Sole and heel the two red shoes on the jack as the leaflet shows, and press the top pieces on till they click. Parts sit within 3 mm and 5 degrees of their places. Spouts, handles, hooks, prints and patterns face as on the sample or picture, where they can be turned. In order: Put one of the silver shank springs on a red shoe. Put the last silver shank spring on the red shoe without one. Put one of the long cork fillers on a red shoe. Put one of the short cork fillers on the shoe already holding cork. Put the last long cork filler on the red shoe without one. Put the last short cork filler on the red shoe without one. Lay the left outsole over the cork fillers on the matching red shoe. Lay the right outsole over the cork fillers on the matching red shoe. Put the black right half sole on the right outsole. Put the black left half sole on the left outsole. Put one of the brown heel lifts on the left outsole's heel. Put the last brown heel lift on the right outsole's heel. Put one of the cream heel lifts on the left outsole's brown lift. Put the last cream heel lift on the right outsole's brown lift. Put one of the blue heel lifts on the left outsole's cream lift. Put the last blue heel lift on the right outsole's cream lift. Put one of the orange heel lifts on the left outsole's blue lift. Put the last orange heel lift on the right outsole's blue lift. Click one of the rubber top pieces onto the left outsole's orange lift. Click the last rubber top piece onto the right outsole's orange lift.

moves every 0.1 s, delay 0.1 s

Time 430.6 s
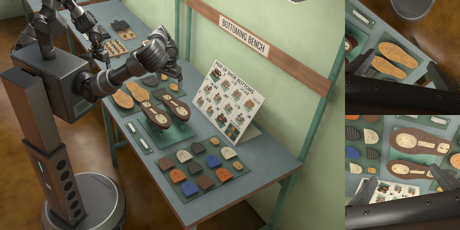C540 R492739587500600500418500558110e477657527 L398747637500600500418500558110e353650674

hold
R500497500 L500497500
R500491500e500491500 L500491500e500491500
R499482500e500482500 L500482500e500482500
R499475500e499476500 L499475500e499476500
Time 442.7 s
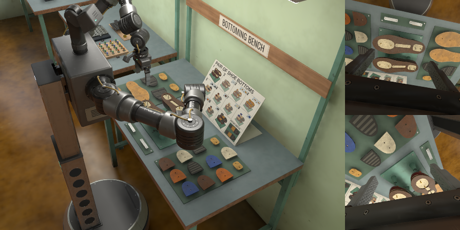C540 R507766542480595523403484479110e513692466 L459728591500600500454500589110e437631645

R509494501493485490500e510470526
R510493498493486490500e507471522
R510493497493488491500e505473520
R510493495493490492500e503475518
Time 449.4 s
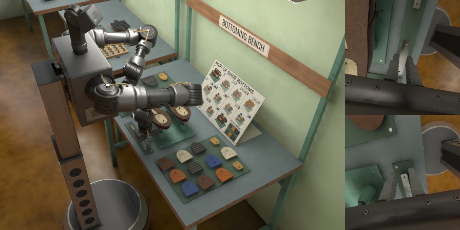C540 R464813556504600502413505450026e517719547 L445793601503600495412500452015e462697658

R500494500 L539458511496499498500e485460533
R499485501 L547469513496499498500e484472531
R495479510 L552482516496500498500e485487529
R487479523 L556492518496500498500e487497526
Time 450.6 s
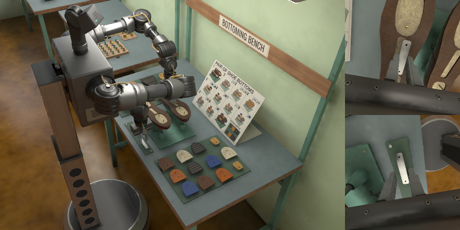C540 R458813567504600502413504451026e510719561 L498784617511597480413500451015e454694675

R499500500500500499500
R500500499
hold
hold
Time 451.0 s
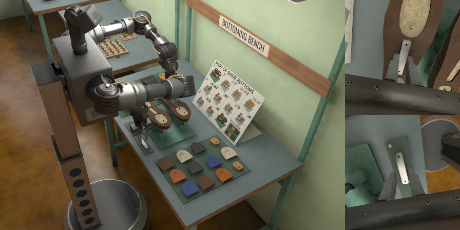C540 R457813567505600502413505450026e510719562 L499786617512597480413500451015e454695675

L500501500
L500502499
L500503499
L500504499
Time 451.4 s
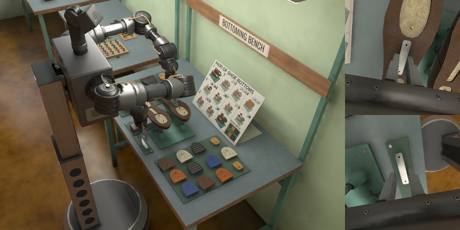C540 R457813567505600502413505450026e510719562 L499786617512597480413500451015e454695675

L500505500
L500505500
hold
L499501500
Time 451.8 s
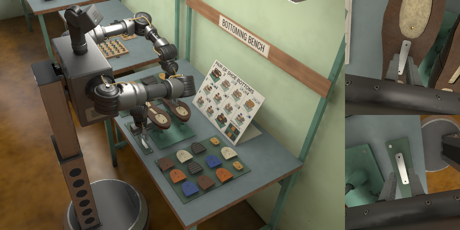C540 R457813567505600502413505451026e510719562 L499788617512597480413500451015e455697675

hold
hold
hold
R500507501 L500501500500500500510
R501513501
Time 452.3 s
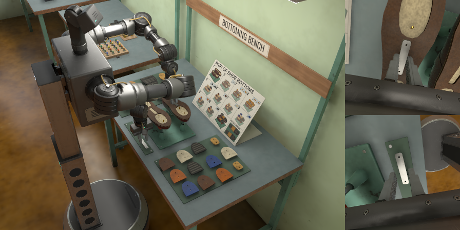C540 R457814567505600502413505451026e510720561 L499788617512597480413500451015e454697675

R501515500
R501511500
R500506500
hold
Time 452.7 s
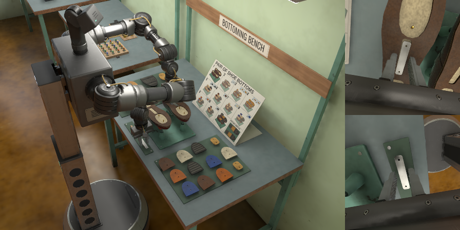C540 R458818567505600502413505450026e510724559 L499788617512597480413500451025e454697675

hold
hold
R500500500500500500487 L500501500500500500535
hold
hold
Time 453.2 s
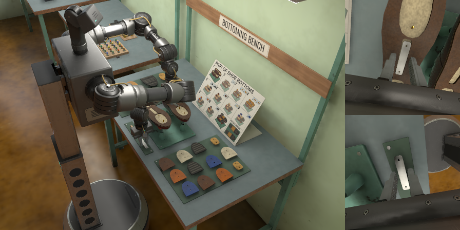C540 R458819567505600502413505450015e510724559 L499788618512597480413500451042e454697675

hold
hold
hold
R500493500 L502495502
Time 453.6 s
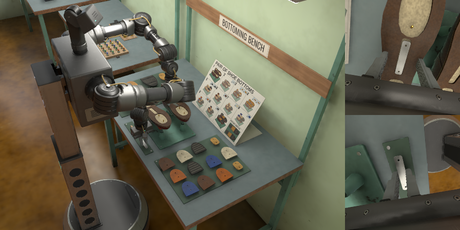C540 R458819567505600502413505450015e510724559 L498788617512597480413500451059e454697675

R500480499499500500500 L504484508501500500500
R500465499498500499500 L507476520502500501500
R500451499496500499500 L512475537503500501500
R501444503494500498500e493436526 L513484550503500502500
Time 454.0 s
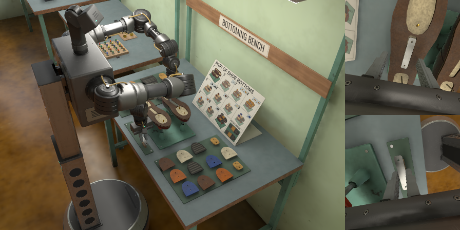C540 R458806567505600500413505451015e509712565 L501781625511598482413500451060e453690677

R504443509494500498500e485419525 L511495557503500502500
R507448519494500498500e486420515 L507507559504500502500
R511455530493500499500 L502515558504500502500
R514467541494500499500 L499521555504500502500
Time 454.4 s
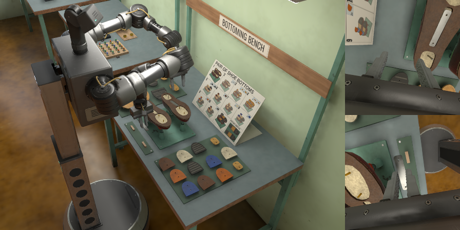C540 R460785574508599491413503450015e504682571 L504782648508599487413500451060e449689683

R517481549494500499500 L497525554505500503500
R518494552494500498500 L496528554505500502500
R517503550494500498500 L494529554504500502500
R514510540495500498500 L492531554504500502500
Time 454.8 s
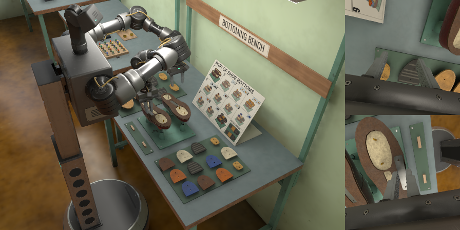C540 R467781594510598483413500450015e499677576 L503793670504600492413500451060e446695688

R509516525 L493531552505500502500
R505515511499500499500 L494532547505500502500
R502508503 L495531541504500502500
L496529533503500501500
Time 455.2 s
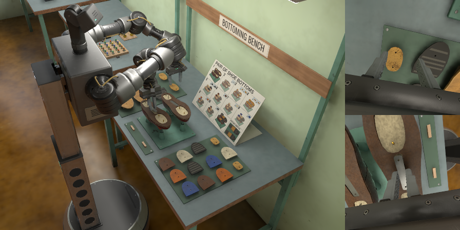C540 R470786601511597479413500450015e496682580 L500805690501600498413500451060e446704688

L497525522502500501500
L498518512
L499508504501500500500
hold
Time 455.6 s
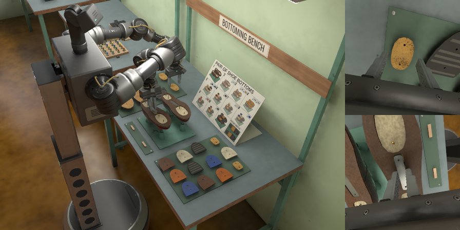C540 R469786601512597480413500450015e496682580 L499813696500600499413499451060e447710686

L500499499
hold
R500500500
R500501500
R500502500
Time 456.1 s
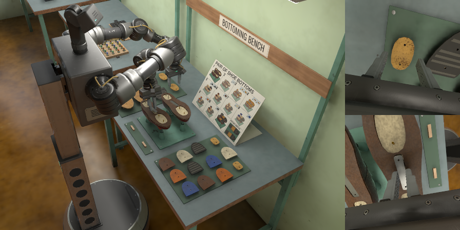C540 R470786601512597480413500450015e496682580 L499813696500600500413500451060e446710686

R500503499
R500504499
R500505500
R500505501
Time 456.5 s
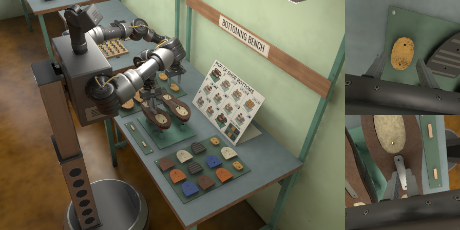C540 R470787600511597480413500450015e496683580 L499813696500600500413500451060e446710686

R500503500
Re497498502
hold
hold
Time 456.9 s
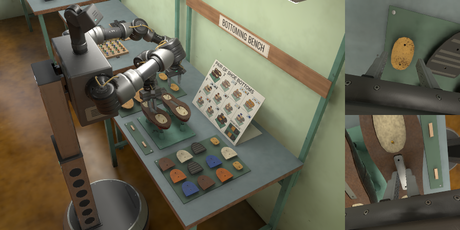C540 R470788601512597480413500450015e496683581 L499813696500600500413500451060e446710686

R500501499500500500510 L500507501
L500513501
L500515501e501517494
L500512500e499515496
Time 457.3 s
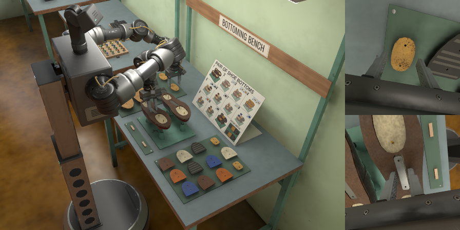C540 R470788601511597480413500450025e496683581 L499816696500600500413500451060e447714684

hold
hold
L500500500
hold
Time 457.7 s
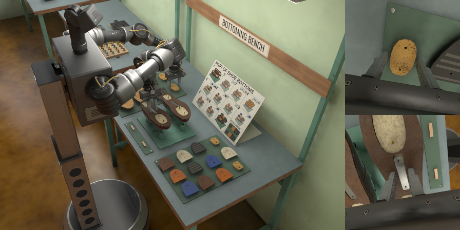C540 R470788601511597480413500450025e496683581 L499819696500600500413500451060e447716684

hold
R500500500
hold
hold
hold
R500500500500500500523 L500500500500499500489
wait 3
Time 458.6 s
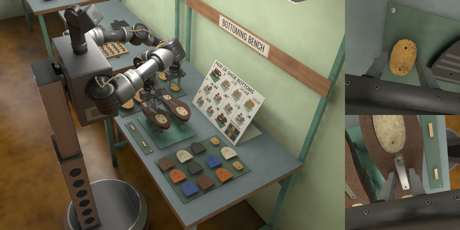C540 R470788601511597480413500450042e496683581 L499819696500600500413500450052e447716684

L500499500500500500497
hold
R500496499 L501497497
R500485499 L503491488
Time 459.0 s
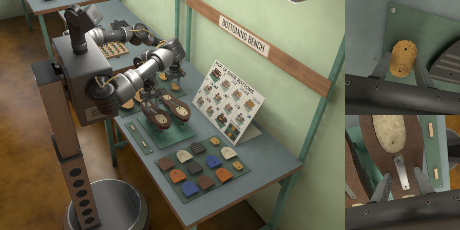C540 R470788601512597480413500450048e496683581 L499819696500600500413500450047e447716684

R506476496 L506482477
R520476487501500501500 L509473466
R534483476 L510468458
R544492469502500501500 L512466454
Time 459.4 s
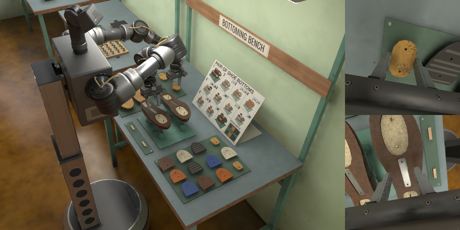C540 R474780598511597480413500450048e502676572 L501811687500600500413500450047e448708683

R548499468502500501500e530494455 L511467453
R548503468502500502500e529495451 L510469454
R546504469503500501500 L509469453
R546504469503500501500 L508470453500500500500
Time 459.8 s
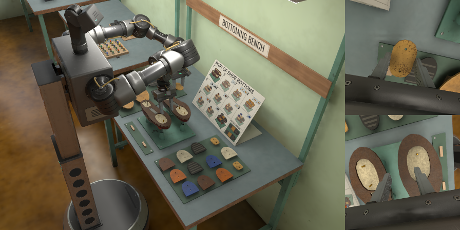C540 R494779585509598483413499450048e514674553 L506798668500600500413500450047e453700678

R547505468503500501500 L508471450
R547508467502500501500 L507473449
R547510468502500501500 L506475448
R546510470502500501500e513515452 L505478448
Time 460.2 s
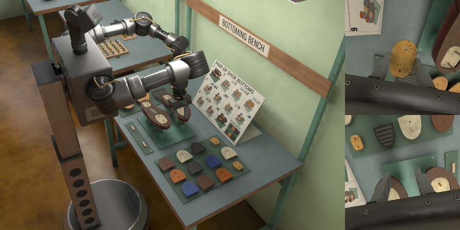C540 R512782572507599487413500450048e521676533 L509786648500600500413500450047e457693669

R546511470503500501500 L503481447
R546513469503500501500e508522454 L501486445e512485464
R546515468503500501500e505521459 L498490443
R545516469502501501500e503518468 L497493443
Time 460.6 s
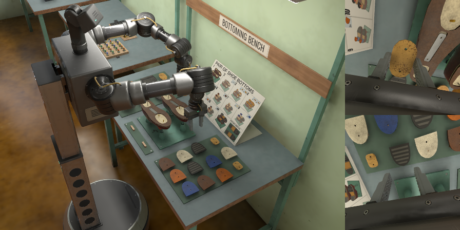C540 R531787560505599491413500450048e525684514 L510779626500600500413500450047e462688655

R545516471503500501500e502518472 L497496445
R545517472503500501500e501521475 L497500450
R544520471503500501500e500523482 L497506458
R544521471502500501500 L498511469
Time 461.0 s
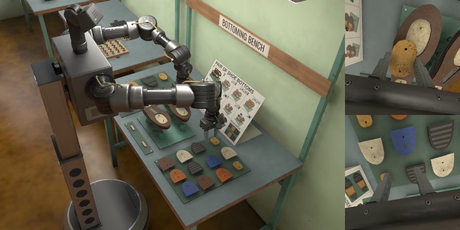C540 R549794548503600495413500450048e525693505 L509779605500600500413500450047e465689640

R544520471502500501500 L500510482
R543522473503500500500e501526500 L499507493
R541523474502500500500e500530507
R537524476502500500500e500534515
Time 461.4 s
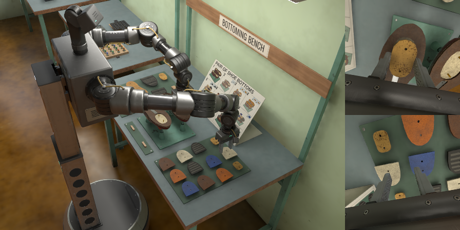C540 R567802536501600498413500450048e525702505 L509782598500600500413500450047e466691636

R531525480e498534521
R522522486501500500500 L501499501
R512517494
R505508499
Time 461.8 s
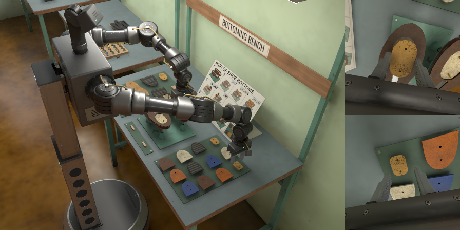C540 R578812529500600500413500450048e524714514 L509782598500600500413500450047e466691636

hold
hold
hold
hold
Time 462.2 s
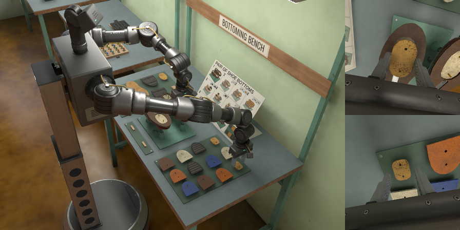C540 R579813528500600500413500450048e524715514 L509782598500600500413500450047e466691636

hold
L499501501
L499502501
L499503500
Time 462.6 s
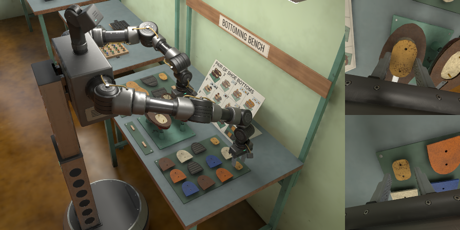C540 R579813529500600500413500450048e524715514 L509782598500600500413500450047e466692636

L500504500
L500505500
L500505500
L500505500
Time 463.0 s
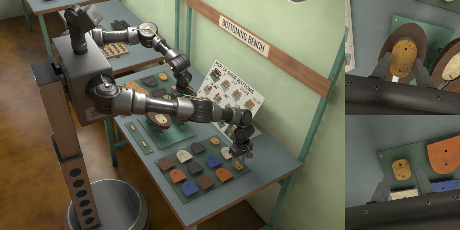C540 R579813529500600500413500450048e524715514 L509784598500600500413500450047e466693636

L500505500
hold
hold
R500507501 L500501500500500500511
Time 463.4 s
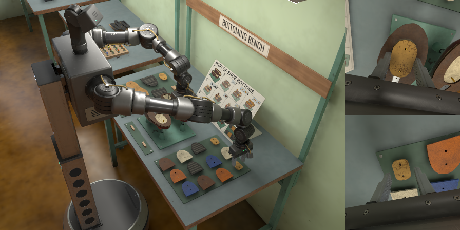C540 R579813529500600500413500450048e524715514 L509785598500600500413500450047e466694636

R501514502
R501516502
R501511502
R500506500
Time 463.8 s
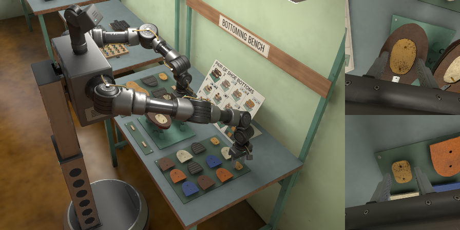C540 R579818529500600500413500450048e523720519 L509785598500600500413500450058e466694636

R500502500
hold
hold
hold
R500500500500500500488
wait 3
